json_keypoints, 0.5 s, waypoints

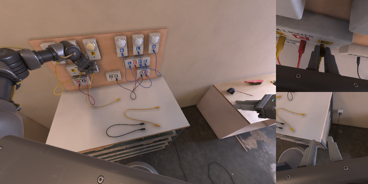R 485 -389 333, 44 48 -76, 74 -67 1, 25. L 671 498 235, 51 23 -83, 41 -91 0, 12. Base. Head 12 50. Camera 123 15 746, 63 14 -77, 21 -98 0
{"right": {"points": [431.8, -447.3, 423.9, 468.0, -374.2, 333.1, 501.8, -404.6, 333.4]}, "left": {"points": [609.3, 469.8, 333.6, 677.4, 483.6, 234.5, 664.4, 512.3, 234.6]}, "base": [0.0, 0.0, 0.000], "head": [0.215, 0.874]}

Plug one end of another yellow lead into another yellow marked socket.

{"right": {"points": [433.8, -446.5, 423.5, 469.9, -373.4, 332.6, 503.6, -403.8, 332.9]}, "left": {"points": [605.4, 467.2, 332.0, 672.7, 487.0, 234.1, 664.1, 505.5, 234.1]}}
